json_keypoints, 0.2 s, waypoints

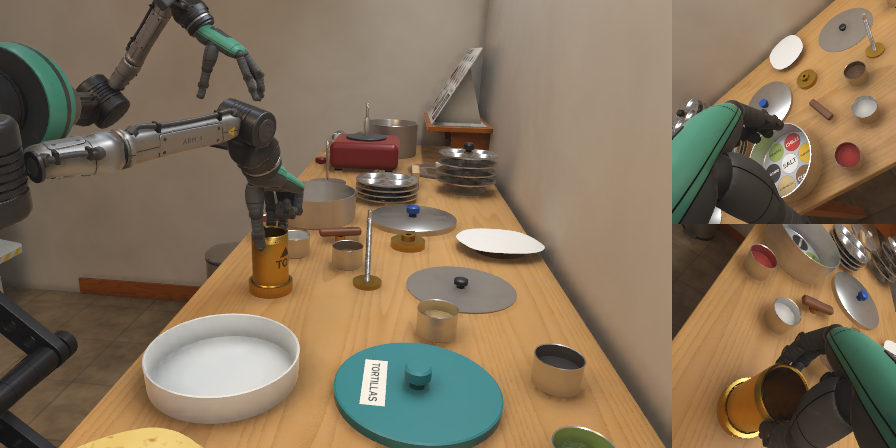R 508 141 96, 1 0 -100, 13 99 0, 53, tips 14 15 124, 24 82 125, 7 83 125, -10 40 63, -21 39 57. L 358 426 296, 0 0 -100, -100 0 0, 96, tips 15 12 123, 21 -106 124, 4 -106 125, -13 -107 122, -28 -104 102. Base. Camera 712 -647 384, -11 94 -31, 99 12 2
{"right": {"points": [507.0, 141.5, 216.1, 503.2, 105.0, 96.2, 512.5, 177.0, 96.0], "thumb": [14.4, 14.9, 124.1], "index": [24.0, 81.8, 125.2], "middle": [6.6, 83.1, 125.1], "ring": [-9.7, 40.2, 63.2], "little": [-20.9, 39.2, 56.6]}, "left": {"points": [357.9, 425.6, 416.0, 299.9, 425.6, 295.9, 415.9, 425.4, 296.0], "thumb": [15.0, 12.0, 123.1], "index": [21.1, -105.7, 124.2], "middle": [4.0, -106.2, 125.3], "ring": [-12.5, -106.9, 121.5], "little": [-28.1, -104.4, 102.2]}, "base": [0.0, 0.0, 0.000]}

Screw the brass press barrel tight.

{"right": {"points": [506.5, 142.0, 211.7, 491.6, 117.0, 91.9, 522.4, 165.4, 91.6], "thumb": [17.7, 41.8, 118.3], "index": [22.9, 65.3, 123.3], "middle": [5.5, 65.4, 121.3], "ring": [-9.7, 40.3, 61.0], "little": [-20.0, 39.2, 54.7]}, "left": {"points": [358.2, 426.1, 415.6, 300.3, 426.1, 295.6, 416.3, 426.0, 295.6]}, "base": [0.0, 0.2, 0.000]}
